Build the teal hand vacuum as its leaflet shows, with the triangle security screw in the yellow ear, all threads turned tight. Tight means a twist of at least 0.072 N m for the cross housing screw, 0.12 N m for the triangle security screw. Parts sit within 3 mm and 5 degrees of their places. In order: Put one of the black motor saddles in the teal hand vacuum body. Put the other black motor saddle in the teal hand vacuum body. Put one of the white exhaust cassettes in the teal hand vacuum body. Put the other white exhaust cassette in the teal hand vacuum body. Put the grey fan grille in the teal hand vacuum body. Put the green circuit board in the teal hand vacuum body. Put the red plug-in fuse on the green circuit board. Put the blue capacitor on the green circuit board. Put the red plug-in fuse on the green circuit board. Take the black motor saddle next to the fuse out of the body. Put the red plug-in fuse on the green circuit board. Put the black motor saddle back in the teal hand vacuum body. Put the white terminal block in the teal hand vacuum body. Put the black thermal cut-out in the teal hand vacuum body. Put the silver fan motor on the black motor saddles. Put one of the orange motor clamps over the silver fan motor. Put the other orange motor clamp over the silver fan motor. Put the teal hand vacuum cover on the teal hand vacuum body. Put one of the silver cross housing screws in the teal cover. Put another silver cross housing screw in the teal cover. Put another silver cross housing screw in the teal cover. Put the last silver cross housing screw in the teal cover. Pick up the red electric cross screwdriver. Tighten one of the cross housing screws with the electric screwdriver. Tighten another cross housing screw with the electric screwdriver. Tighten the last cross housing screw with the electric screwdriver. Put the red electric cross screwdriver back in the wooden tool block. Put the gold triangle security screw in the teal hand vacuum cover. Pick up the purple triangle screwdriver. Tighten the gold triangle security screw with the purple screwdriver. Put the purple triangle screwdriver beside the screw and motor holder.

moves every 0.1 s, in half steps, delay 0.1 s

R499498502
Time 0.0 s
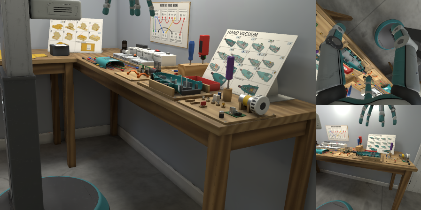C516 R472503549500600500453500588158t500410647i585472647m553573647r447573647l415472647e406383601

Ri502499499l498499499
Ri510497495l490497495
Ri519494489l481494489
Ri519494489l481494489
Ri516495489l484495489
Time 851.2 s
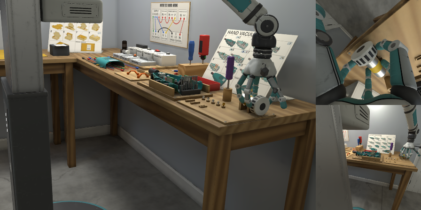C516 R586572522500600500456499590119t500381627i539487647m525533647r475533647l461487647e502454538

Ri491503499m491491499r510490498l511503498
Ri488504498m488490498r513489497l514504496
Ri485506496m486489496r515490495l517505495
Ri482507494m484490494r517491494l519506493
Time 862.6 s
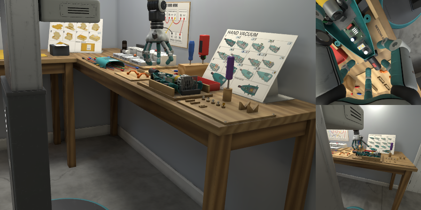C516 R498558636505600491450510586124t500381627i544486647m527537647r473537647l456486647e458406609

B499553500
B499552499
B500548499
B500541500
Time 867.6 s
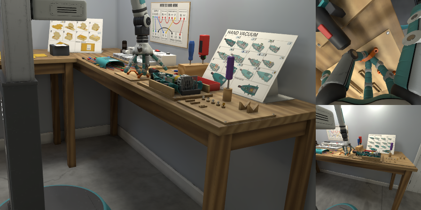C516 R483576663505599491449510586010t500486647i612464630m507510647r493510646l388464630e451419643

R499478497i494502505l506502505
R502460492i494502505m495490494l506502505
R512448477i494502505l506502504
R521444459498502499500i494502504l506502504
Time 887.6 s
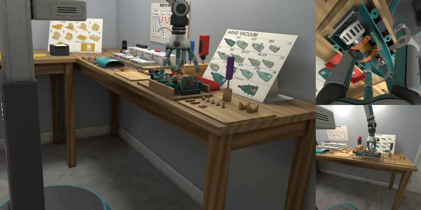C516 R522561600500600500452500588009t500487646i589471645m507510646r493510646l410471645e465413597

R497504501m497489494r503490494
R498502499
R498504499
R500504500
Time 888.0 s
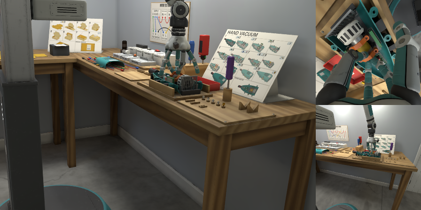C516 R521562600500600500452500588009t500487646i589471645m508510646r493510646l410471645e466414597

R500504500
hold
hold
hold
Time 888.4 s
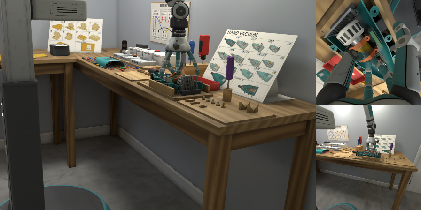C516 R522563600500600500452500588009t500487646i589471645m508510646r493510646l410471645e466415597

Rt500507496m498495497r501495497
Rt500501500m500499500r500499500
Rt500499500m500501500r500501500
Rm501501500r500501500
Rt500499499r499501499
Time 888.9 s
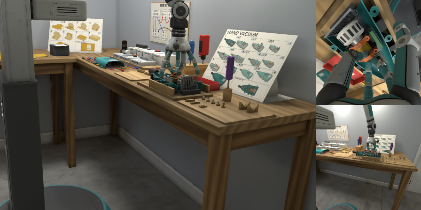C516 R522563600500600500452500588012t500485647i589471645m508511647r492511646l410471645e466414597

Rt500499499m501501499
Rt500497500m502502500r498502500
Rt500497500m502502500
Rt500498500
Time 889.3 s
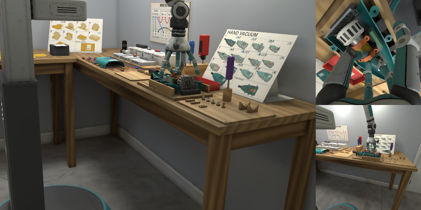C516 R522563600500600500452500588017t500483646i589471645m510513646r491513646l410471645e466415597

hold
R498494499
R498488499
R498482499i511497494m501501500l490497494
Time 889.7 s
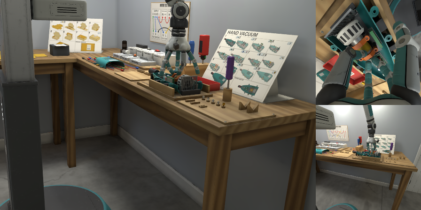C516 R522562600500600500452500588018t500482646i589471645m510513647r491514646l410471645e466414597

R498480499i513496492r499501500l484495490
R497486501i513496492m500501500l484495489
R497494501i512496491l487496491
Ri509497494l491497493
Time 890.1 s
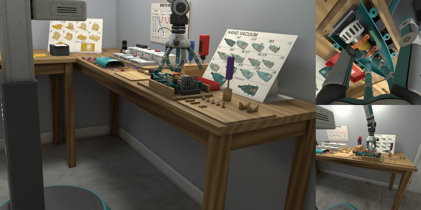C516 R521559600500600500452500588020t500482646i603467637m511514646r490514646l395466635e464412597

Ri507498495l493498495
Ri505498496
Rt500510500i503499496m494491499r506491499l499500498
Rl497499496
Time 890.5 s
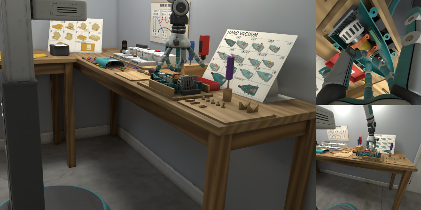C516 R522559600500600500452500588018t500483646i610464631m510514647r490514646l389464631e464412597

Rt500509500m495493500r505492500l495498495
Rr503497500l493498493
Rr502499500
Rl498499497
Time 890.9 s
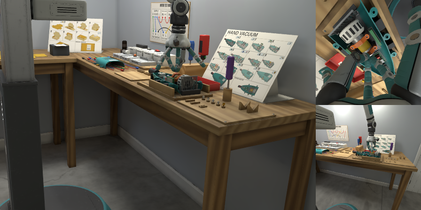C516 R522559600500600500452500588002t500492646i610464630m507507647r493507647l386463628e464412597

hold
Rl498499498
Rl496499496
hold
Rl499500498
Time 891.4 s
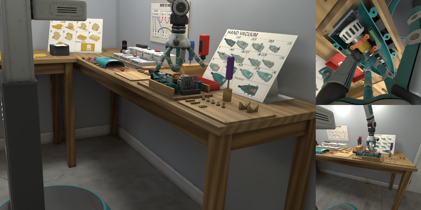C516 R522559600500600500452500588002t500492646i610464630m507507647r493507647l385463627e464412597

hold
hold
R498502499l497499497
R498508499l495498495
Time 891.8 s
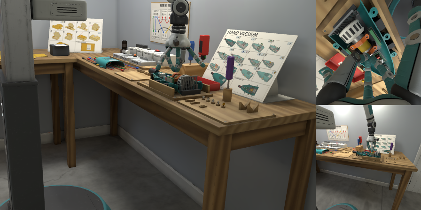C516 R522560600500600500452500588002t500492646i610464630m507507647r493507647l388464630e465412597

R498510499l496498495
R498508499l499500498
R498508499l502501501
R497512498m496500499r503500499l504501503
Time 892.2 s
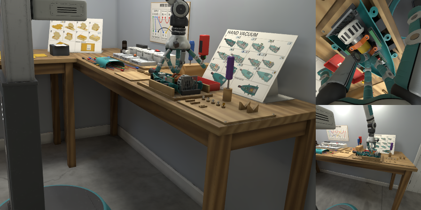C516 R521561601500600500452500588002t500492646i610464630m507506647r493507647l386463627e466413597

R497516498m494500498r504500499
R497520498m492501499r506501500
R497524498t500499501m491501499r507501500
R495528497m489502499r509502500
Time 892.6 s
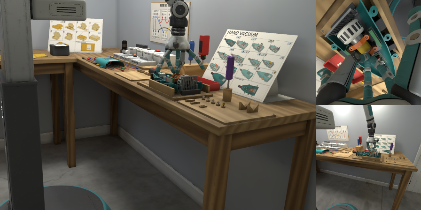C516 R521562601500600500452500588001t500492646i610464630m506505646r494506646l389464630e466414598

Rm488504498r510503499
R496530495t500499501m486505498r511505499
hold
Rt500499500m500501500r502503499
Rr504504499
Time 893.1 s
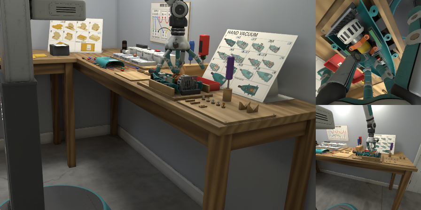C516 R521562601501600500452500588000t500492647i610464630m505505647r494505647l389464630e466414597

Rm500502500r505504499
R495528497i501500499r503502500
R497518498t500500501m500500501r501500501
R498506496i501500500m501500501r499500501
R499496497t500499500i501500500
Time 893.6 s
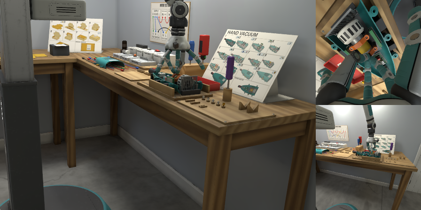C516 R521562601500600500452500588000t500493646i610464631m506506646r494506646l389464630e466414597

R498486499t500498500m501501500r498501500
R492476509t500496500m502503500r498503500l499500500
R484470523t500492501i501499499m503506500r497506500
R472476542t500490500m505509500r496509500
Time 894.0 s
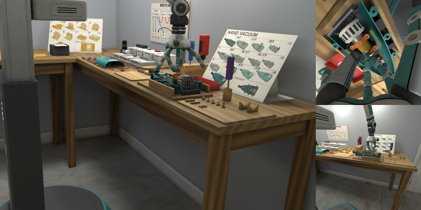C516 R521559602500600500452500588006t500490646i611464630m507507646r491508646l388463629e463410599

R463482560t500488500i502499499m506510500r495510500
R453488577t500488500m507511500r494511500
R445490589t500488500m507511500r493511500l499500500
R443492596t500488500m507511500r493511500
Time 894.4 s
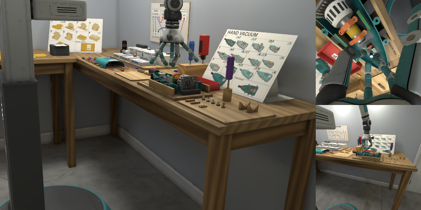C516 R512555616500600499452501588030t500476646i613463629m514518646r486518646l388463629e457406607

R439494599502498501500t500489500m507510500r493511500
R438496600t500489500m507510500r493510500
R438498600t500489500m507510500r493510500
R441498600t500488500m507510500r493510500
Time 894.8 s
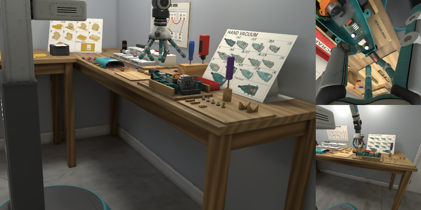C516 R499554638500600500452500588058t500462646i613463629m522530646r478530646l387463629e451403620

R441500600t500488500m507510500r493510500
R441500600t500488500m507510500r492510500
R439500599t500489500m508510500r492510500
R439500599t500489500m508510500r492510500
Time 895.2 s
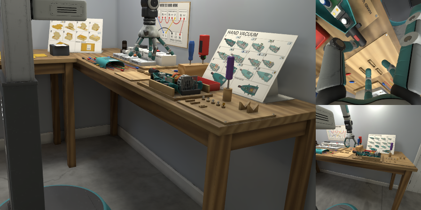C516 R486554661500600499452501588087t500448647i613463629m530541646r470541646l387463629e444404632

R439502599t500489500m508510500r493510500
R442502598t500488500m507510500r493510500
R442502598502498501500t500488500m507510500r493510500
R441502600t500488500m507510500r493510500
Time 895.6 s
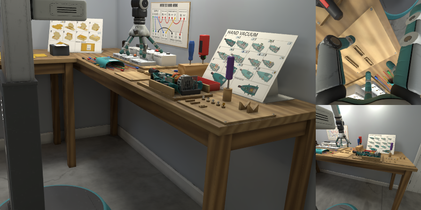C516 R473555683500600499452501588115t500434647i613463629m538552646r461553646l387463629e436406643

R439504599t500489500m507510500r493510500
R440504597t500489500m507510500r493510500
R440504597t500489500m507510500r493510500
R442504598t500488500m507510500r493509500
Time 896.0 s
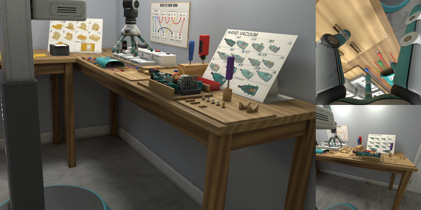C516 R460556706500600499451501587144t500420647i613463629m547564647r453565647l387463629e429412654

R441506600
R439506599r498503500
R440506597
R442508598
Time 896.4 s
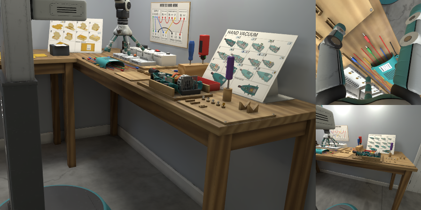C516 R447558728500600499451501587158t500410647i613463629m553573646r447573647l387463629e421421665

R442510598
R443510592
R446510587502498501500
R453510577
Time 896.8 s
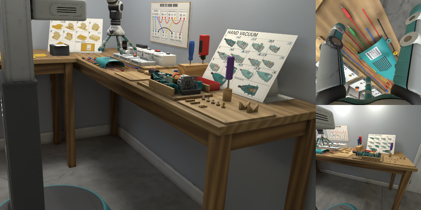C516 R435560749500600499451501587158t500410647i613463629m553573647r447573647l387463629e415435674

R459510566
R465512556
R470512545
R478514531
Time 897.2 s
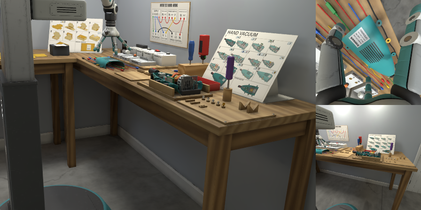C516 R426563764499600499450500587158t500410647i613463629m553573647r447573647l387463629e410448679

R487514520
R495508509
hold
hold
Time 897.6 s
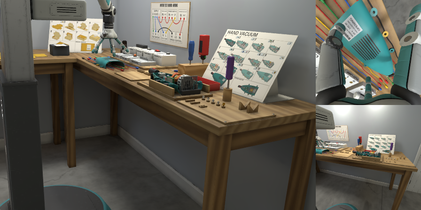C516 R424566768499600500450500587158t500410647i613463629m553573647r447573647l387463629e410453680

hold
hold
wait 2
R499496494
hold
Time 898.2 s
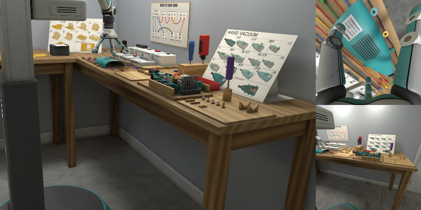C516 R424566768499600500450500587158t500410647i613463629m553573647r447573647l387463629e410453680

hold
R499498497
Rt500484491i501500499m509513491r491513491l502501501
Rt500472481i488504510m511515490r489515490l514505511
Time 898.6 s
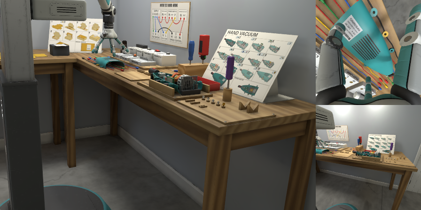C516 R424566768499600500450500587158t500407646i613463629m554574646r446574646l388464629e410453680

Rt500474481i486505511m510514489r489515489l517506513
Ri489504509m508511490r492511490l519506513
Rt500495495i497501502l514504508
Rr497504496l509503504
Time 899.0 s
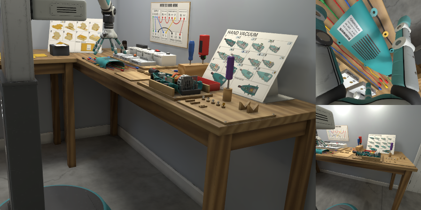C516 R424566768499600500450500587158t500382627i598468642m565590633r434590633l407470643e410453680

Rl507502502
Rl507502502
Rl507502502
Rl507502501
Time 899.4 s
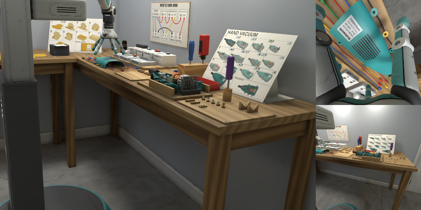C516 R424566768499600500450500587158t500381627i597469642m567592632r433592632l415472646e410453680

hold
hold
R502516489501500498500
R502538482
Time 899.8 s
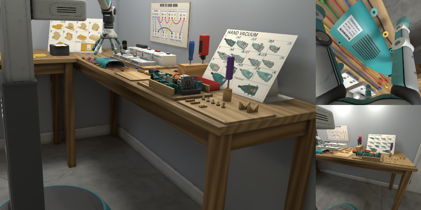C516 R424567768500600500450500587158t500381627i597469642m567592632r433592632l420474646e410453680

R502550482
R502552489
R501544494
R500532496
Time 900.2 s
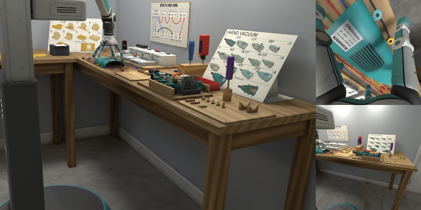C516 R425579765500600500450500587158t500381627i597469642m567592632r433592632l420474646e410460681

R499514497
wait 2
Ri506498495
Ri504499497
hold
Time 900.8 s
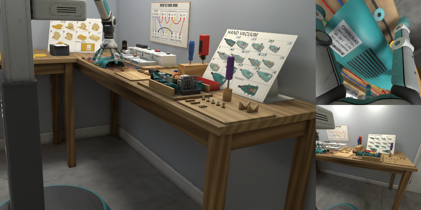C516 R425581765500600500450500587158t500381627i596469643m567592632r433592632l420474646e410461681

hold
hold
hold
hold
hold
hold
Ri501499499
Ri505498496
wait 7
Ri501500499m494492507r506492507l506502500
Ri505498497
Rm495493507
hold
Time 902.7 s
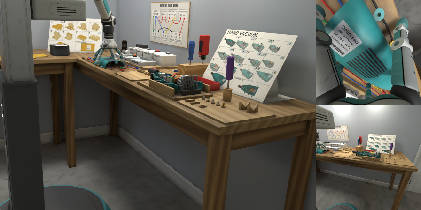C516 R425581765500600500450500587158t500381627i596469643m562586637r437586637l426476647e410461681

Ri503499497
hold
Rr500499501
Ri504499497
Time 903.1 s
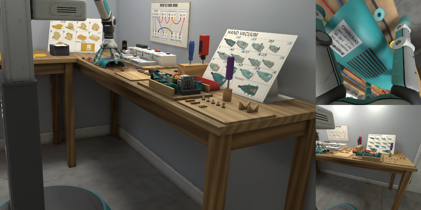C516 R425581765500600500450500587158t500381627i597468642m561584639r439585638l426476646e410461681

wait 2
Ri508498494
hold
Ri508497494
Ri508497494
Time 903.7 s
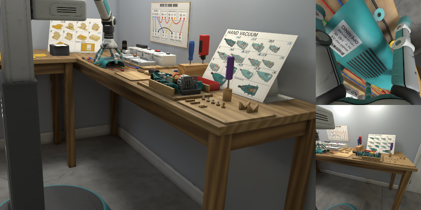C516 R425581765500600500450500587158t500381627i599468640m561584639r439584639l426476646e410461681

Ri508497494
Ri508498494
Ri507498493
Ri507498494
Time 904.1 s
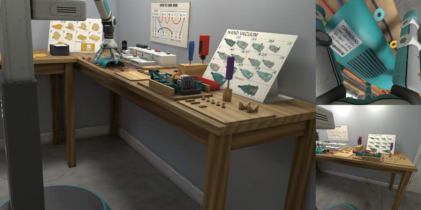C516 R425581765500600500450500587158t500381627i607465634m561584639r439584639l426476646e410461681

Ri506498494
Ri506498494
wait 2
Ri505498495
Ri493502506
Ri491503508
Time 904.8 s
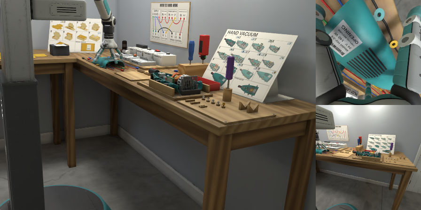C516 R425581765500600500450500587158t500381627i611464631m561584639r439584639l426476646e410461681

Ri489503508
Ri493502505
Ri493502504
Ri492503504
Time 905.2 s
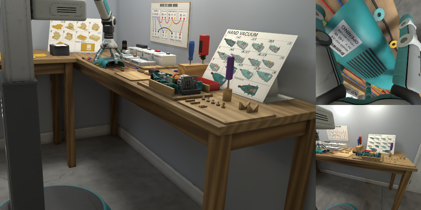C516 R425581765500600500450500587158t500381627i600467640m561584639r439584639l426476646e410461681

Ri492503504
Ri492503503
Ri492503503
Ri492503502
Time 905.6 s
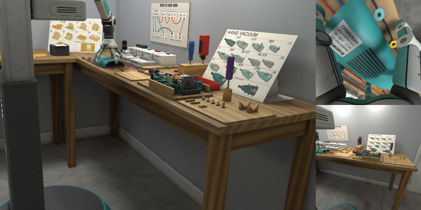C516 R425581765500600500450500587158t500381627i589471644m561584639r439584639l426476646e410461681

Ri492503502
Ri493502502
Ri492502501
Ri492502501
